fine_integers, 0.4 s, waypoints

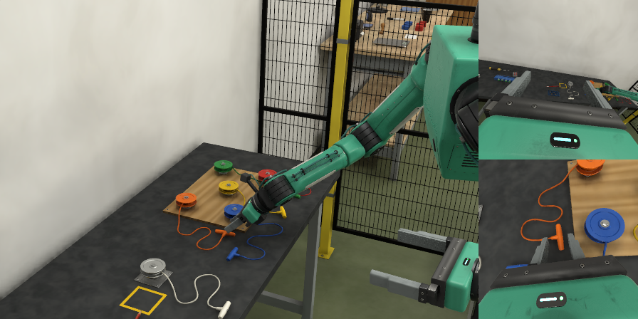R 658 -171 44, 69 -13 -72, -18 -98 1, 40. L 283 622 502, 91 -40 -7, -40 -91 7, 110. Base. Camera 406 1415 1020, 13 -90 -42, -99 -15 2
65782,-17084,4398,28320,-2486,11523,3962,28323,62173,50246,20538,-3568,18827,11000,0,0,0

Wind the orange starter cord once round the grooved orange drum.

65987,-17107,1400,28334,-2446,11540,3962,28274,62191,50240,20530,-3577,18843,11000,-2,14,0
